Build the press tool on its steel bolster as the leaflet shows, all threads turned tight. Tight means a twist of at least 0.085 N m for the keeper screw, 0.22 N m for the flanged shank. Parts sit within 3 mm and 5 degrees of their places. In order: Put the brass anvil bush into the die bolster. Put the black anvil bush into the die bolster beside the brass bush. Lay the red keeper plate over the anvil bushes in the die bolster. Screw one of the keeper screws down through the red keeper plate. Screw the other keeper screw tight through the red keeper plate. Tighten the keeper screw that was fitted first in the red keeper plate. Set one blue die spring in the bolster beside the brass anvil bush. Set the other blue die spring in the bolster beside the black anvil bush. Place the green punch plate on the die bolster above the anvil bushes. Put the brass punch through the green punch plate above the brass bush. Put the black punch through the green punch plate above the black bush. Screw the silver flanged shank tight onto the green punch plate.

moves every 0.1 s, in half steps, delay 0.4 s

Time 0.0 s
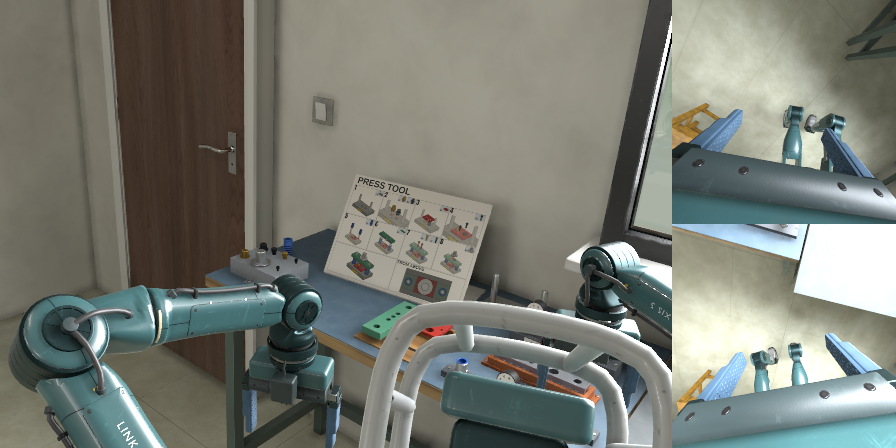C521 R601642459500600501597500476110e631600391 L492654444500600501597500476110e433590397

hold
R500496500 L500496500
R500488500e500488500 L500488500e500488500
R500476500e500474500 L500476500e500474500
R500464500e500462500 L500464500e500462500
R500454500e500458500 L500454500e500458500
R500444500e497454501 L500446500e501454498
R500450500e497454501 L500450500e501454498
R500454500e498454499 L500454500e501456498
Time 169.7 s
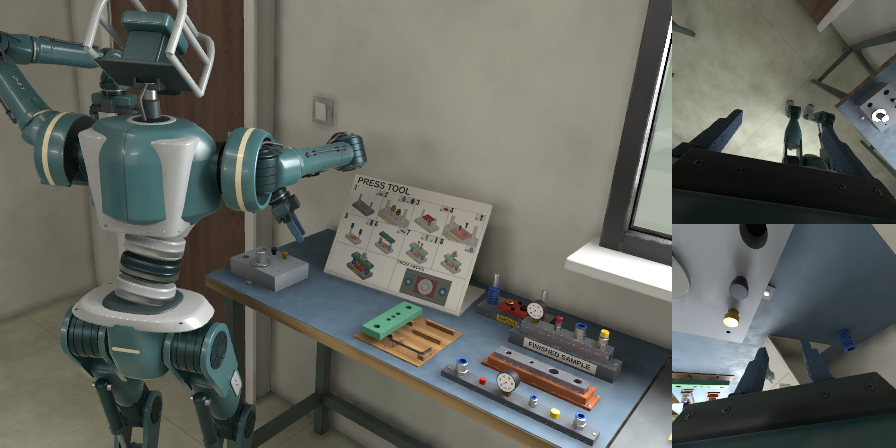C521 R483675687552586500500500600045e512600647 L354610688500600501598500482110e299546637

hold
R515498516
R532494535
R551490555
R563488568
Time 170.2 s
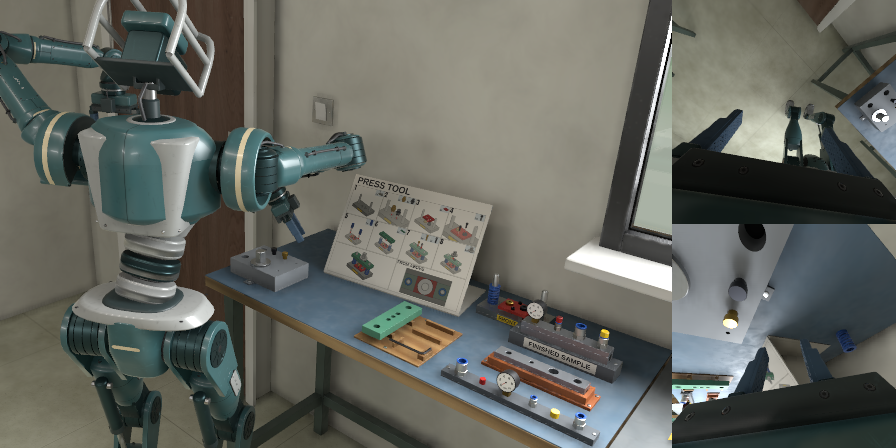C521 R483675687551586500500500600045e512600648 L354610688500600501598500482110e298546637

R572488576
R574488582
R574490582
R571496578
R560512569
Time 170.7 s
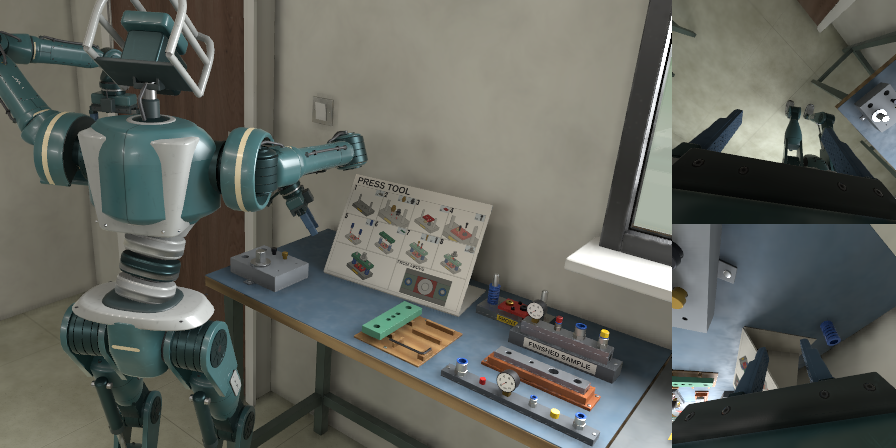C521 R495673699551586499500501600045e512599647 L354610688500600501598500482110e298546637

R548530554
R527542531
R511540514
R500526504
hold
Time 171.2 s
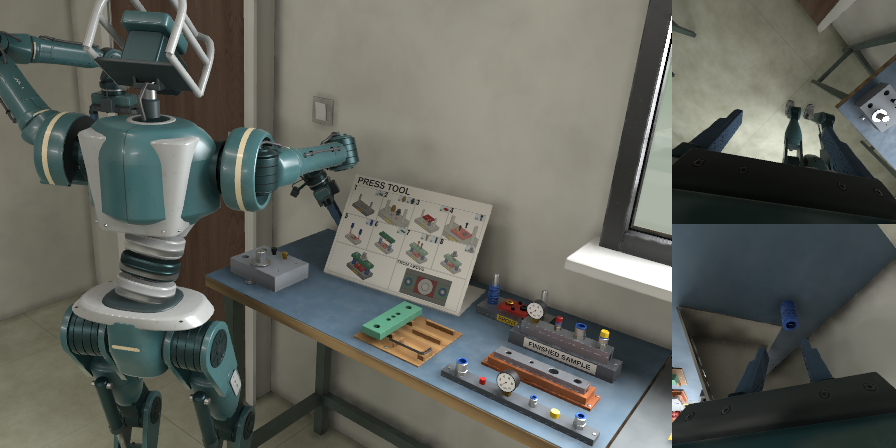C521 R513673719551586499500501600045e507601651 L354610688500600501598500482110e298546637

hold
hold
hold
R499512497
R497526496
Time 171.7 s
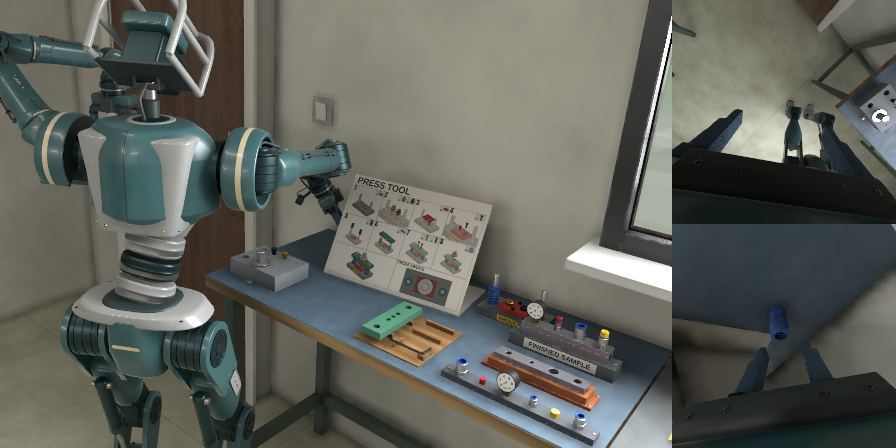C521 R515679722552586500500501600045e503606653 L354610688500600501598500482110e298546637

R497540496
R498544499
R500532500
R500516500
hold
R500502500
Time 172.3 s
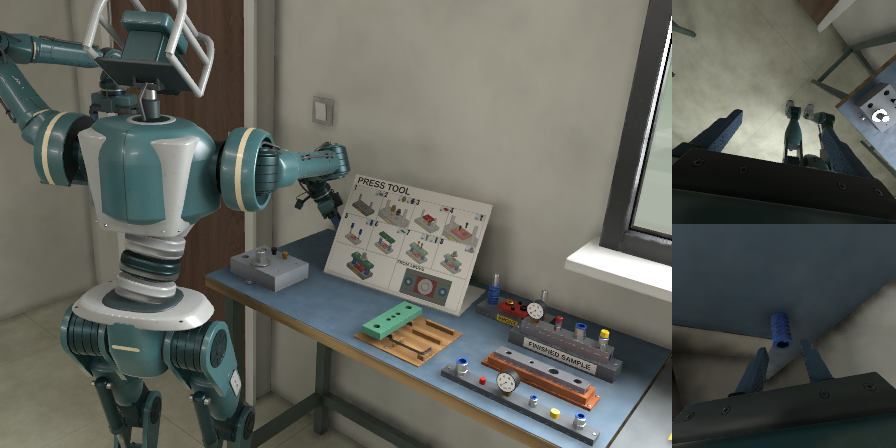C521 R515684721552586500500500600045e502609654 L354610688500600501598500482110e298546637

hold
hold
R500500500500502500460
R500500500500502500460
R498500499500500500461
hold
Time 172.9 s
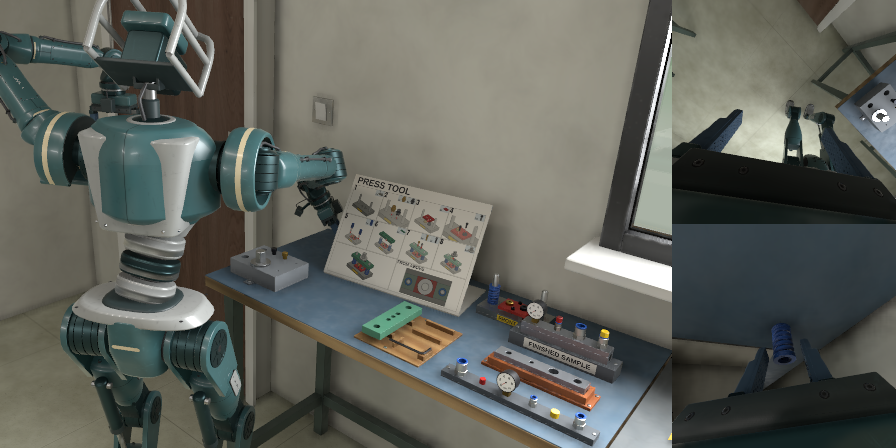C521 R515688721552586500500500600045e500612654 L354610688500600501598500482110e298546637

R500500500
hold
R500496500
R498478499
R496458494500502500500
R486440478500506500500e530454488
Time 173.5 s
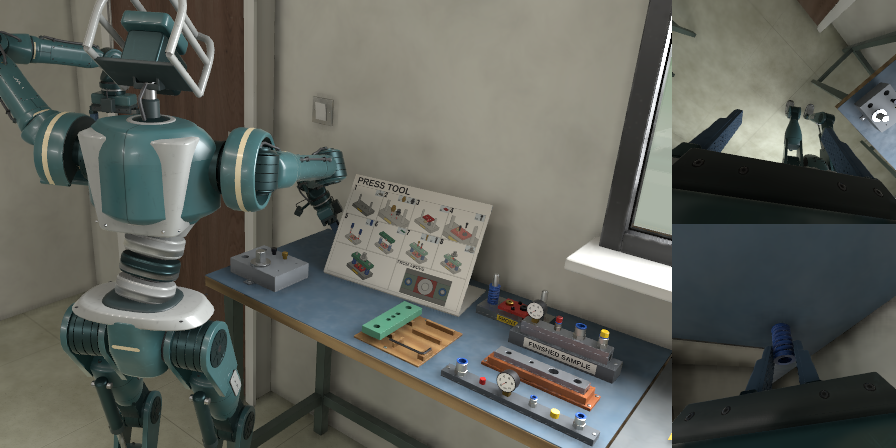C521 R515688721552586499500500600027e500612654 L354610688500600501598500482110e298546637

R470438455500508500500
R456452435500508500500
R445472419500510500500
R440486412500510500500
R439492409497512501500
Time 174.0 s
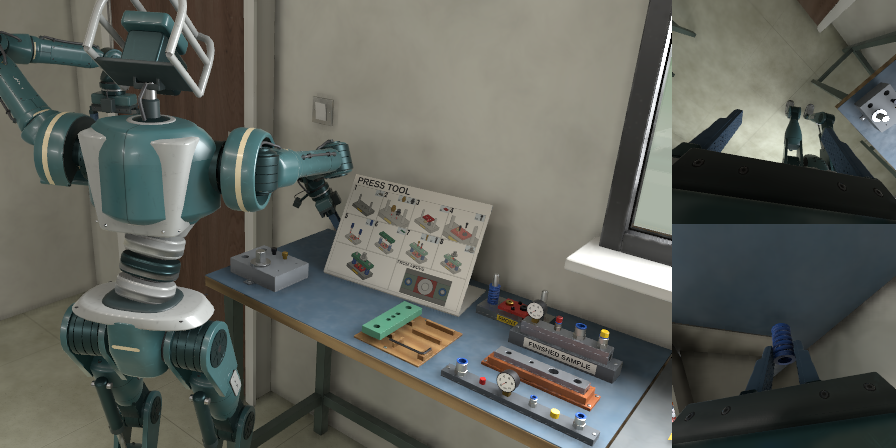C521 R513679718552586499503500600027e504606653 L354610688500600501598500482110e298546637

R442494408497512501500
R446494408498512499500
R468494403500512500500e525492476
R497494399500512500500
R534494405497514501500
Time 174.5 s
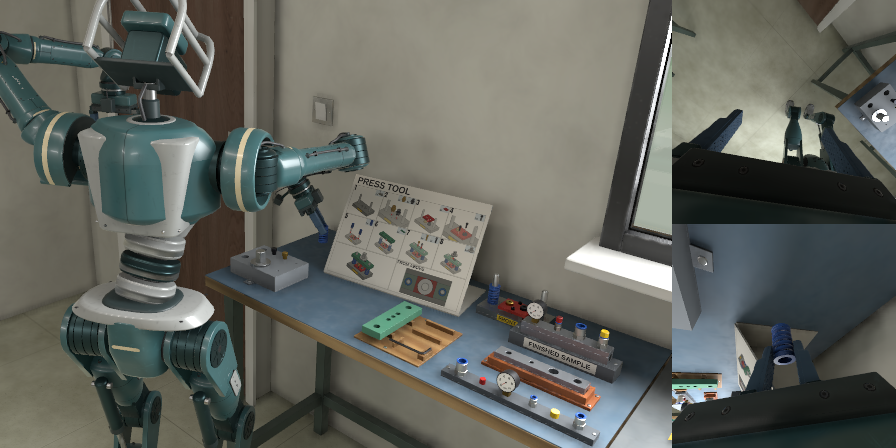C521 R498673697551586494511500599027e514600646 L354610688500600501598500482110e298546637

R562496416497514501500
R577496426498512499500
R582496430500512500500
R583496433500512500500
R584496434500512500500
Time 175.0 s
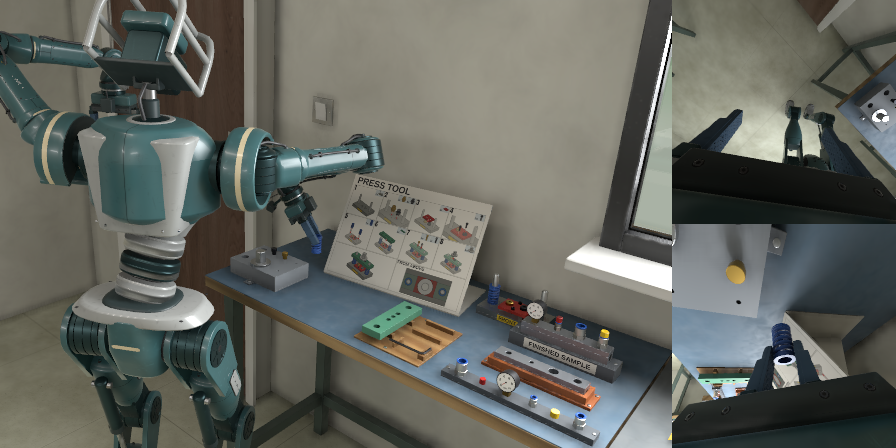C521 R497672673550586489522500598027e522598637 L354610688500600501598500482110e298546637

R584494434498512499500
R583494433498510499500
R582494435501510498500
R581496437501510498500
R577496439500508500500
